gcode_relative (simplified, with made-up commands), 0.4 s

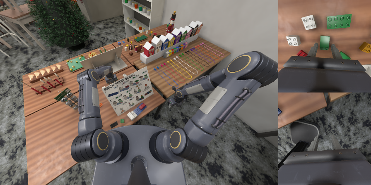R 359 -283 111, 0 0 -100, 32 -95 -1, 42. L 645 276 28, 0 0 -100, 41 -91 0, 46. Base. Head 0 58. Camera 43 0 835, 53 0 -85, 0 -100 0

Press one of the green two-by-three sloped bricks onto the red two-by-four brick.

T2 G91 G1 X0.1 Y0.0 Z-5.3 A0.0 B0.2 C0.2 S0.0
